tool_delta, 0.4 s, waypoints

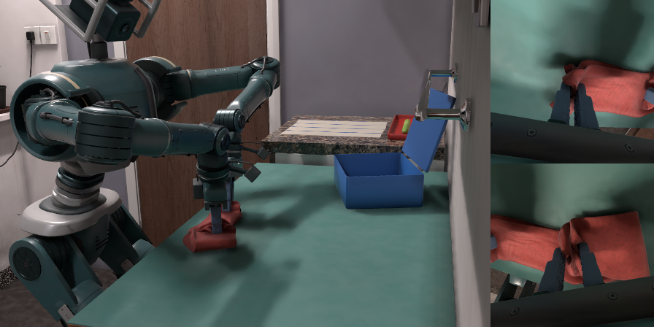R -79 440 1154, -1 97 23, 10 23 -97, 21. L -59 446 1292, -6 97 -25, -22 -25 -94, 7. Base. Camera 469, -1 25 97, 100 4 0

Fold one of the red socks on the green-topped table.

R500487495500500500505 L500500500500500500499 B500500500
